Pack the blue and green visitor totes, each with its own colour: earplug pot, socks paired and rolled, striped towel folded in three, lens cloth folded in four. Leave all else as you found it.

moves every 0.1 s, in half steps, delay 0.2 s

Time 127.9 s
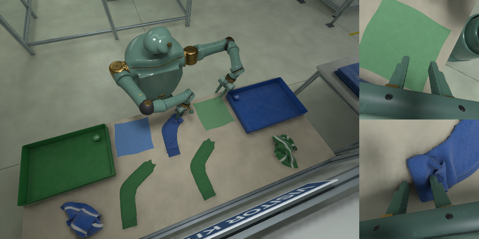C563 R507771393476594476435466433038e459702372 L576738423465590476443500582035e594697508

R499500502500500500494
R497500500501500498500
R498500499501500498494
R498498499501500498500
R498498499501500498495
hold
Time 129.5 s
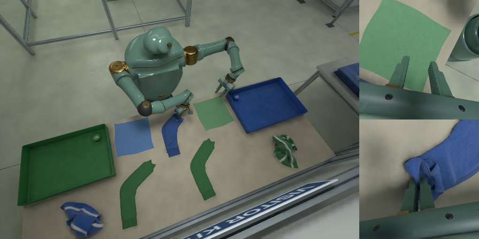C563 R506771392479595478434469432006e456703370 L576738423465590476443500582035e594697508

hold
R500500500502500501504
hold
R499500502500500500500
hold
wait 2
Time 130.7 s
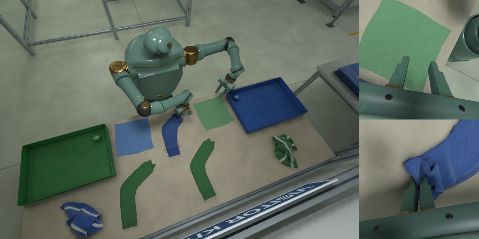C563 R506770392481596481433473431006e454704368 L576738423465590476443500582035e594697508

R493480492523500477500
R492482491525500477500
R489482491525500477500
R489482489523500477500
R489484489523500477500
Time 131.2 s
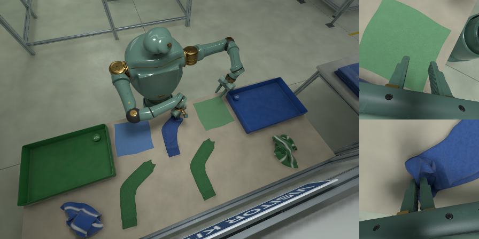C563 R504766390500600501431501428006e438711361 L576738423465590476443500582035e594697508

R487488487524500478500
R485490486524500478500
R482492484523502477500
R481494483523502477500
R481498483523500477500e439546517
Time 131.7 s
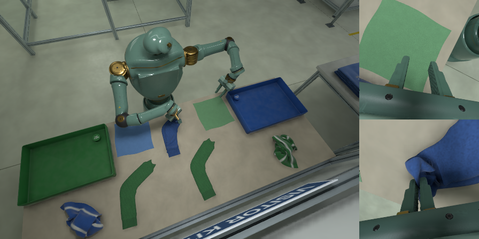C563 R501762387520596521434529431006e421720358 L576738423465590476443500582035e594697508

R482500484521500479500e445544519
R484502485519500482500e453538519
R485506483517500485500
R485510486515500487500
R485512486514500485500
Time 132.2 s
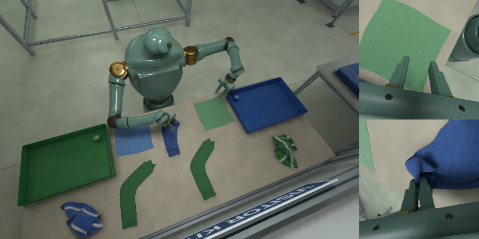C563 R497761382538584539441554439006e405730362 L576738423465590476443500582035e594697508

R485512486513500487500
R487512487513500487500
R489510491510500490500
R492506494508500493500
R495504496
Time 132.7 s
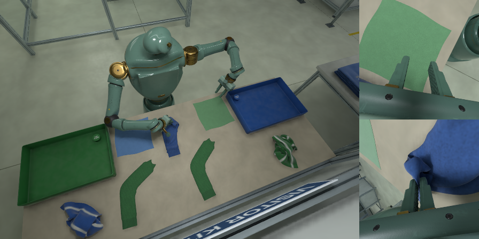C563 R493764379547574549449568447006e398737366 L576738423465590476443500582035e594697508

hold
hold
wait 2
R498502499500500500490
R495508496
R492512494
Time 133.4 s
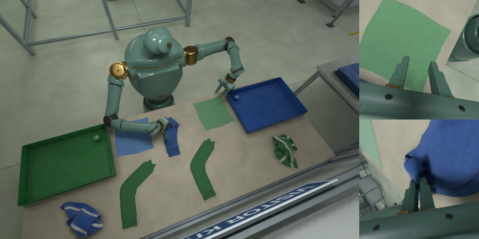C563 R492765378549571551451571449006e396738367 L576738423465590476443500582035e594697508

R492512494500500500515
R495508496500500500505
hold
hold
R499500502500500500508
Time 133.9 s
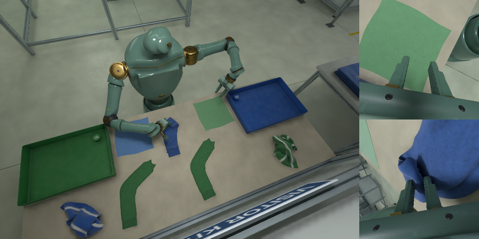C563 R491768376549571551451571449020e395739368 L576738423465590476443500582035e594697508

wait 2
R500498500
hold
R498498499
R497496498
R492492494
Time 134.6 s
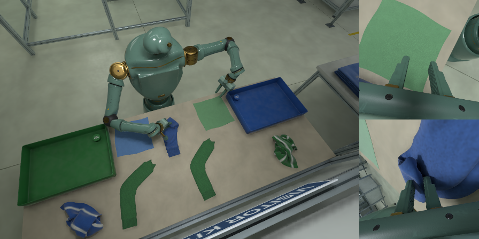C563 R491768376549571551451571449018e395739368 L576738423465590476443500582035e594697508

R489488489
R485484486
R485482486497500500504
R489482491492500507500
R497482498487500513505
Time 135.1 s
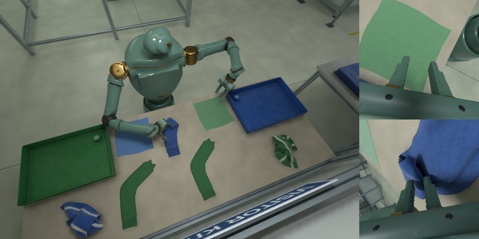C563 R489766374549571551451571449018e393737367 L576738423465590476443500582035e594697508

R505480504481500518500
R507478508477500523505
R505478509476500525500
R505478506475500523505
R507476508475500523500
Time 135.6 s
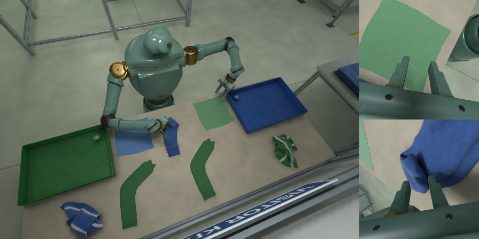C563 R488761373540582541443557441032e396729363 L576738423465590476443500582035e594697508

R507476508477500523503
R505480506483500519500
R502484504486500515500
R500490503491500508500
hold
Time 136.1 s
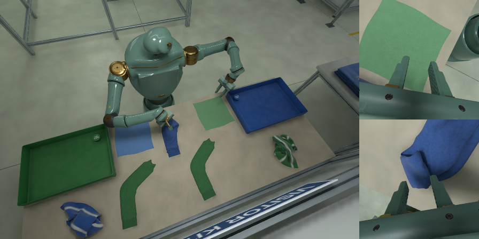C563 R490756375522595522434531432040e407716357 L576738423465590476443500582035e594697508

hold
hold
R504502505496498505500
R508506509490500510500
R512508514483500515500e547482498
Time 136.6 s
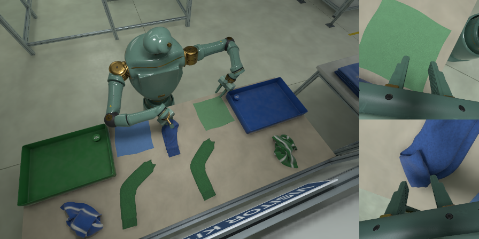C563 R490755375518597519432526431040e409713356 L576738423465590476443500582035e594697508

R515510517480500520500
R518512519477500523500
R518512519477500523500
R517510521476500522500
R517510521476500522500
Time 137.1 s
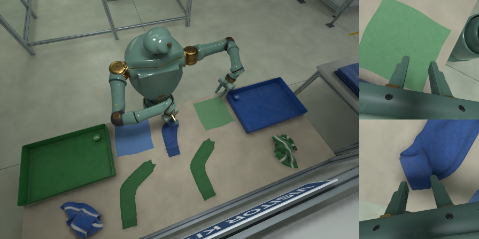C563 R493757379504600505430506429040e422707356 L576738423465590476443500582035e594697508

R517510521477498523500
R515510519479500521500
R512512514480500520500
R508518509482500517500e551494526
R502524504486500512500
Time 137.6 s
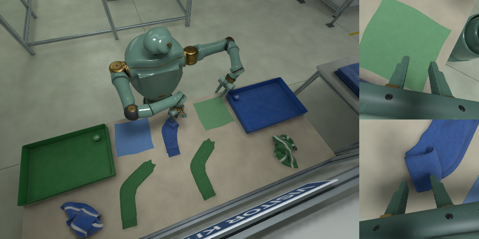C563 R498760384484597484432477430040e442697361 L576738423465590476443500582035e594697508

R497528500488500509500
R495528496491500508500
R495524496495498506500
R497520498498498503500
R497516498
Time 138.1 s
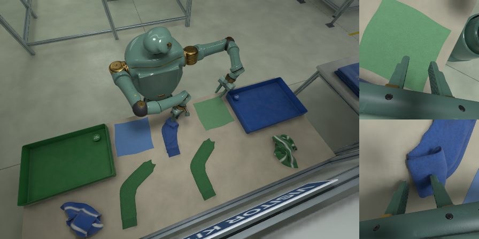C563 R498767384473592472435461434040e452698366 L576738423465590476443500582035e594697508

R498510499
R498506499
R497504500
hold
R499500502
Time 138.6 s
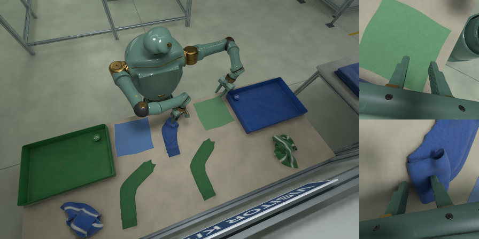C563 R498771383472591471437459434040e452700367 L576738423465590476443500582035e594697508

hold
R499500502500500500495
R499500502501500498500
R498500499501500498495
R498500499502500497500
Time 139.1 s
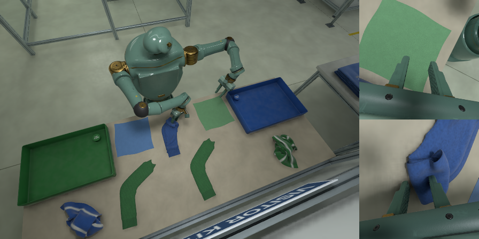C563 R497771384472591471437459434035e452701367 L576738423465590476443500582035e594697508

R498498499502500497495
R498498499502500497500
R498500499504500498495
R497500500504500498500
R497500500502500497495
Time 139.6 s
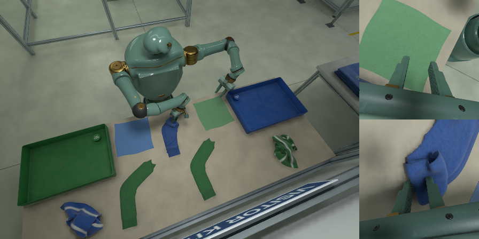C563 R497771383474593473436462433020e450701366 L576738423465590476443500582035e594697508

R498500499502500497500
R498500499502500497495
hold
R500500500500500500497
hold
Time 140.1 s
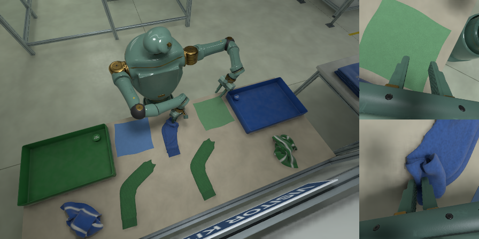C563 R497771383476594475435466432011e448702364 L576738423465590476443500582035e594697508

R500500500500500500497
hold
hold
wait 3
R498496499504500495500
R498492499509498492500
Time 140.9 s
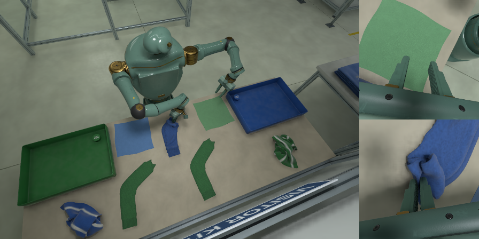C563 R497771383476594475435466432006e448702364 L576738423465590476443500582035e594697508

R496486495515494487500
R495480494518490483500e443524476
R495476491522488481500
R495478491523486483500
R494480488522484484500
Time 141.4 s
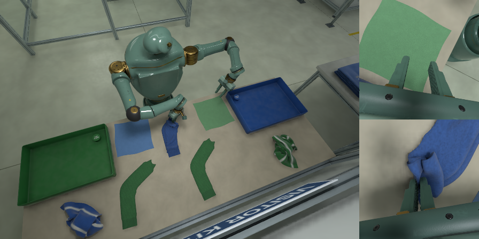C563 R497768382485597483435478427006e440704361 L576738423465590476443500582035e594697508

R494482485521482486500
R494480485522482484500
R494482485522480484500
R494484485520480487500
R493488482519478489500
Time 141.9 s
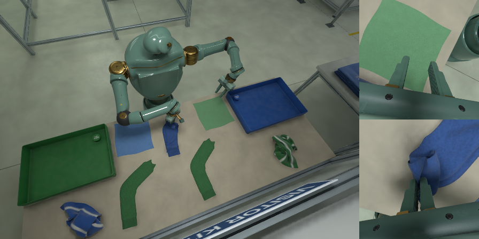C563 R495762379501600503445502416006e426711357 L576738423465590476443500582035e594697508

R493492480519476492500
R494494478519474492500
R494496478518474493500
R494496478518474493500
R493496477516474495500
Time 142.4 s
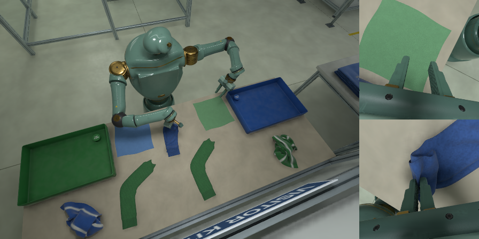C563 R494760374507597521465522409006e418716357 L576738423465590476443500582035e594697508

R491498478516474495500
R495502481518474496500
R496506482518476499500
R496510482518476499500
R495512484517478501500
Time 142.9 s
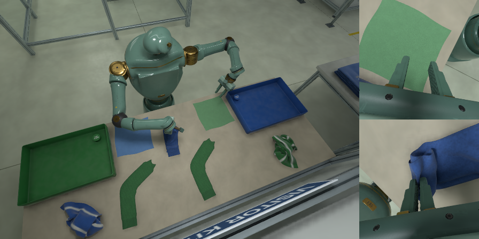C563 R492759368505592538487538409006e419718358 L576738423465590476443500582035e594697508

R495512484517478501500
R496510482517478501500
R496510482516478499500
R495510484516478499500
R495508486513482500500
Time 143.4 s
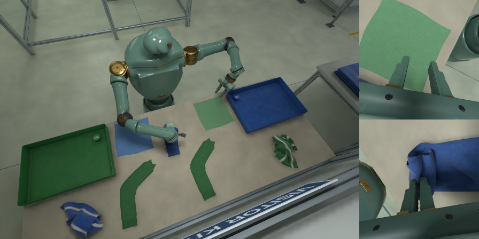C563 R491762363495585553505553416006e426718359 L576738423465590476443500582035e594697508

R497506490507488500500
R500502497503494500500
hold
R499500502
hold
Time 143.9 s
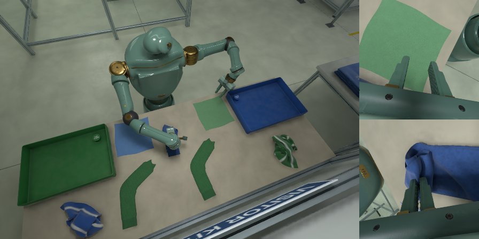C563 R490764360487579560516561423005e433717361 L576738423465590476443500582035e594697508

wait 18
R501502496500500500490
R503504490500498500500
R505506484497496500500
R506508482496496499500
R505508484496496499500
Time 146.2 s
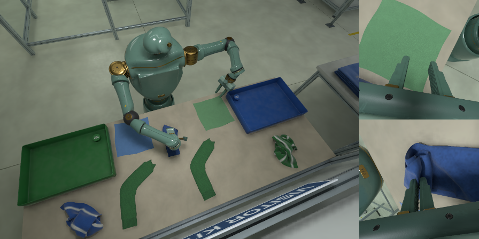C563 R491765359487579560517561423005e435717361 L576738423465590476443500582035e594697508

R504508485496496499514
R502504491497498498506
R501502496498500499500
hold
hold
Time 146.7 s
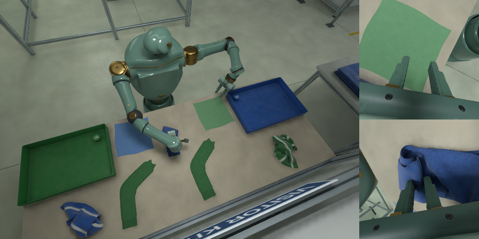C563 R492767355486581557519559422011e439716363 L576738423465590476443500582035e594697508

hold
hold
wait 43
R499498502500500500507
hold
hold
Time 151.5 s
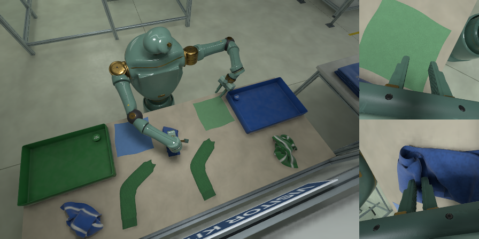C563 R492767355486581557519559421011e439716363 L576738423465590476443500582035e594697508

R500500500
hold
R500498500
R501494498498500499500
R503488492496500499500
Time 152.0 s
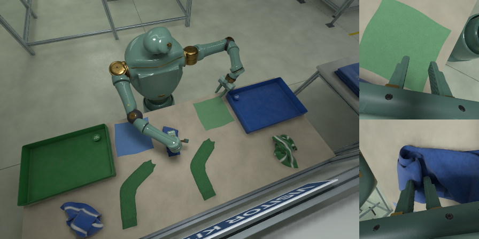C563 R492767355486581557519559421018e439716363 L576738423465590476443500582035e594697508

R503482487493500500500
R503478487491500498500
R503478490488500496509
R499478502481502495500e463502486
R493474515475504496509e443506482
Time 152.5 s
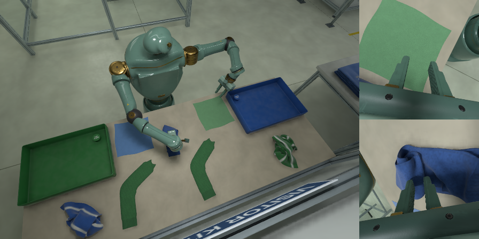C563 R493763352487584553520554418021e439714362 L576738423465590476443500582035e594697508

R488472526471504495500e438504482
R487472530469504494509
R487472533469506494500
R488474531470506492505
R491476525475504493500
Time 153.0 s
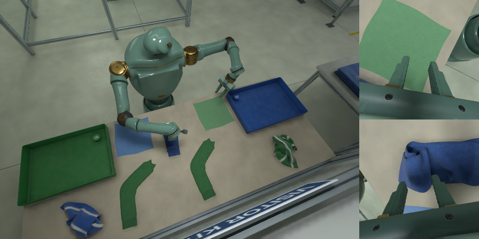C563 R491757357493595531519531407045e427714358 L576738423465590476443500582035e594697508

R493480520481504495500
R496488512490502500500
R498496506497500500500
hold
hold
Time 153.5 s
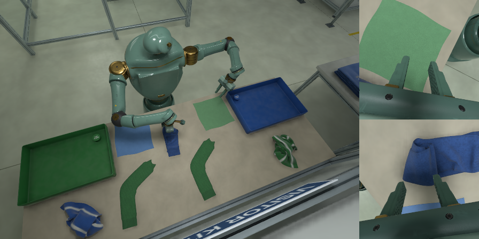C563 R489752362498599513517514402050e419712356 L576738423465590476443500582035e594697508

hold
R499500504 B502500500
R495500509 B504500500
R493500515 B507500500
R491498521 B510500500
R492498524 B513500501
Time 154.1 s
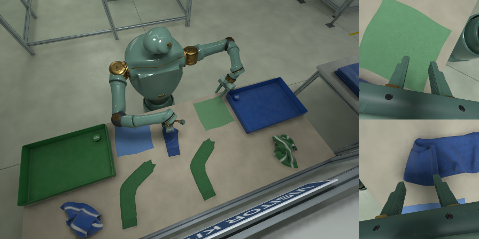C563 R489752362498599514517514402050e419712355 L576738422465590476443500582035e594697508

R491500525 B515500501
R489500527 B515499501
R489498527 B514499500
R488498526 B513500500
R490498523 B512500500
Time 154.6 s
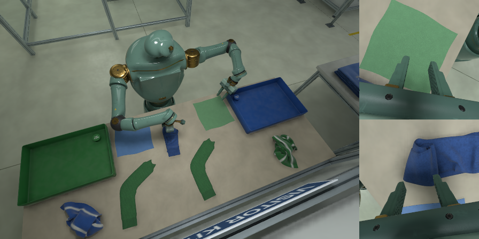C563 R489752362498599514517514403050e420711349 L578738416465590476443500582035e596697502

R495500516e499506502 B510500501
R496498512 B507500501
hold
hold
R499500502
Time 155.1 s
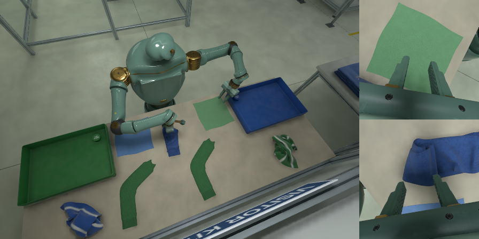C563 R489752362498599514517514403050e420712344 L580738411465590476443500582035e598697497

hold
hold
hold
R498506506493502500503
R499512512486504499496
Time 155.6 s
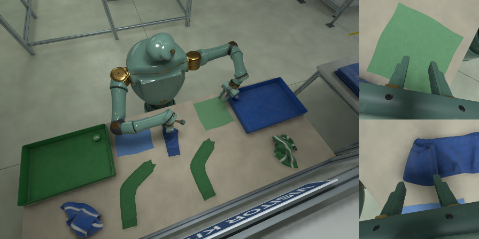C563 R489752362498599514518514403050e420712343 L580738411465590476443500582035e598697497

R498520519477504497500
R499524524471506495497
R496528528468506496500
R498528526468506496500
R497528520471506495500
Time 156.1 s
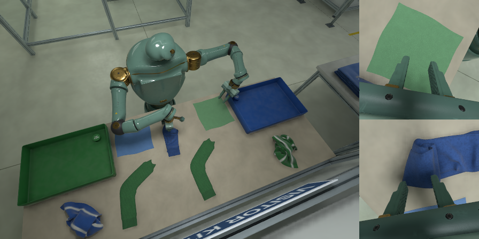C563 R489756365500600499514499401043e421712344 L580738411465590476443500582035e598697497

R497530513475504496500e521514506
R499532504480502497500e515522507
R500532500484500498500e511522509
R501528498488500499500e507520508
R500524500493500500500
